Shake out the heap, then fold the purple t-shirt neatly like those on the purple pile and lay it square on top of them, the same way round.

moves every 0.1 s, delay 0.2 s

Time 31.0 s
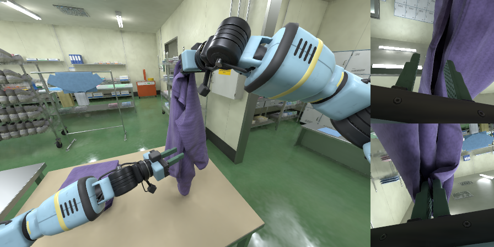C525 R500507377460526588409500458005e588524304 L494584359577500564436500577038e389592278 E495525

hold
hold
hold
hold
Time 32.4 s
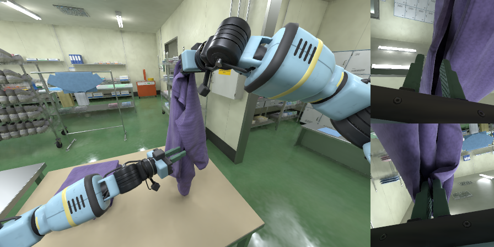C525 R500507377460526588409500458005e588524304 L497584361577500564436500577026e392592280 E495525

L507500503
L509500506
L511500509
L512500510
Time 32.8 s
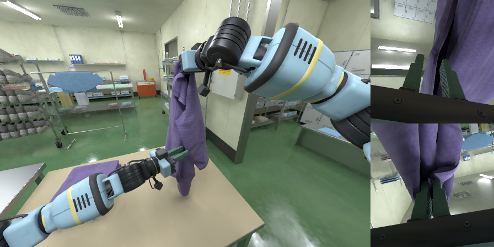C525 R500507377460526588409500458005e588524304 L499584362577500564436500577026e394592282 E495525

L512499510
L512499510
L509499508
L506500505
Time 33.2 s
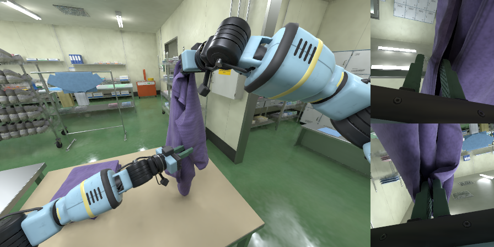C525 R500507377460526588409500458005e588524304 L505584366577500564436500577026e399592285 E495525

L502500503
hold
hold
L500500500500500500474
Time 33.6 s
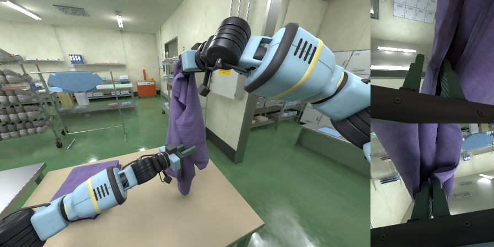C525 R500507377460526588409500458005e588524304 L507584369577500564436500577026e402591288 E495525

hold
hold
hold
hold
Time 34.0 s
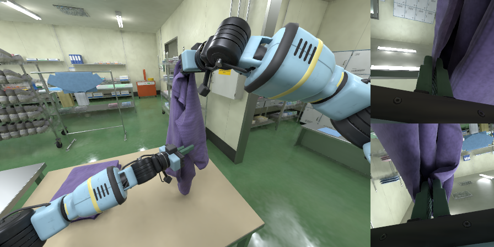C525 R500507377460526588409500458005e588524304 L507584369577500564436500577003e402591288 E495525

hold
hold
hold
hold
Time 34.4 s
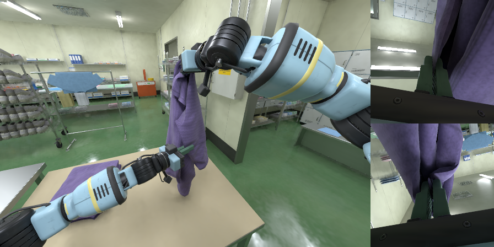C525 R500507377460526588409500458005e588524304 L507584369577500564436500577003e402591288 E495525

hold
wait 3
R502497500498502507500 L495495497500500502500
R505495500495504514500 L491489494499501503500e484476502
R506494499494504516500 L489486492499502504500e481470502
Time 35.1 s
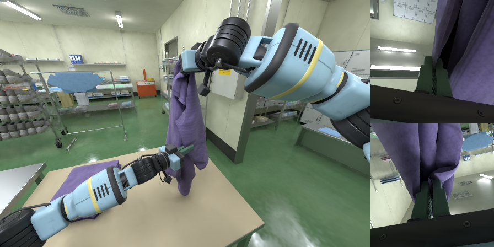C525 R500507377460526588409499459005e588524304 L507584368577500564436500577003e402591288 E495525

R506495499494504516500 L488487493499502504500e482471501
R507496500494505517500 L489488494499502504500
R507494500494505517500 L489486494499502503500
R506493500494505516500 L489486493499502503500
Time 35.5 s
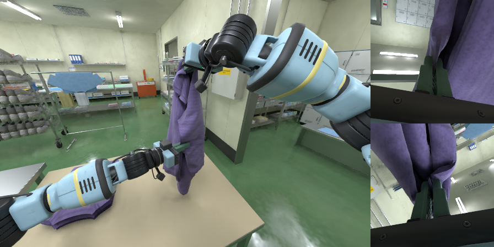C525 R503505377460524588410473466005e589526304 L501578366578505562438497578003e395581288 E495525

R506495500494505516500 L490486493499502504500
R505495500494505517500 L490486494499502504500
R506495500494505517500 L490486494499502504500
R506495499494505516500 L490486495499501504500
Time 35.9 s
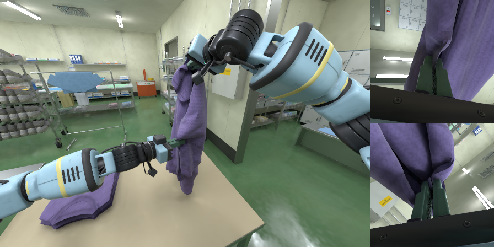C525 R505503377461522589417449476005e590528305 L497572363579510560440495580003e389568288 E495525

R506495499494505516500 L489485495499501504500
R506495499494505516500 L490486495499502503500
R506496500494505516500 L491485495500502503500
R506496500494505516500 L491486495499502504500
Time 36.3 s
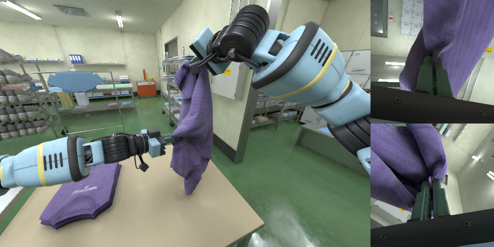C525 R508501377462521590431428488005e590530305 L492565361580515558442493581003e385554286 E495525

R506496500494505516500 L491485495499502504500
R506495499495505516500 L491485496499502504500
R505497499494505517500 L491485496499502504500
R506497499494505517500 L491485497499501503500
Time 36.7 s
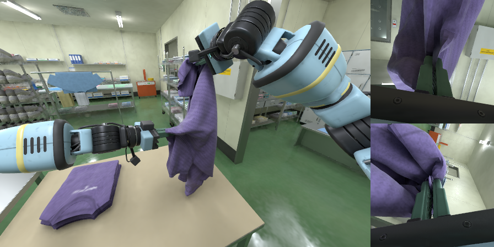C525 R511499377464520591450413500005e590531306 L488559359581519556445491583003e383538282 E495525

R506497499494505516500 L491485497499501503500
R506497500494505516500 L492485498499502504500
R505497499494505516500 L492484498499502504500
R506498499494505516500 L492485498499502504500
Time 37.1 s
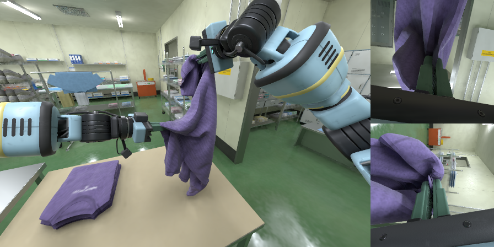C525 R513498376466520592474404511005e590533307 L484552357581524554447490584003e385522276 E495525

R506498499494504516500 L491484499499501504500
R505498500495504516500 L492484499499501504500
R505498499495504516500 L492484499499502504500e511479488
R505498499495504516500 L492484499499502503500e506486490
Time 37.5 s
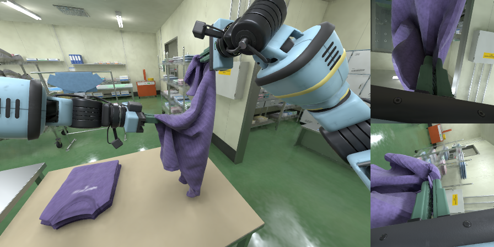C525 R516497376467520592499402521005e590535307 L480544357581529552450488586003e391507270 E495525

R505498499495504515500 L492483499499502503500e506487490
R505498499495504515500 L492483499500501504500e506489492
R506500499495504515500 L493484499500501504500e505491493
R506497498495504516500 L493482499499502503500e505490491
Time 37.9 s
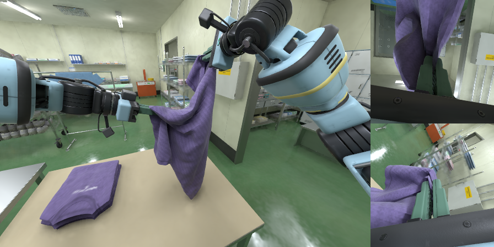C525 R518496376468519593523407528005e590537308 L477537356580534549453487587003e395499265 E495525

R505498499495504516500 L492483499499502503500e505492494
R505498499495504515500 L492483499499502504500e503495496
R505498499495504515500 L493482500500502504500e502496496
R505499499495504516500 L493483500499502503500e503496497
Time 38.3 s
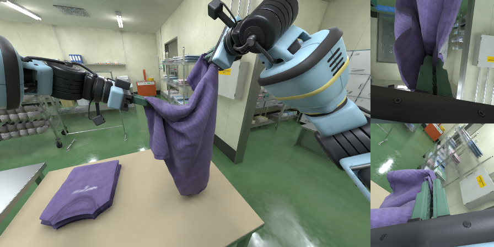C525 R520495375469519593546417532005e589540309 L473530356580539547455485588003e396496262 E495525

R505498498495504516500 L493482500499501503500e502497498
R505498498495503515500 L493481499500501504500e501498498
R505500499495503515500 L493482499500502504500e501499500
R505499499495504516500 L494481500499502503500e501500501
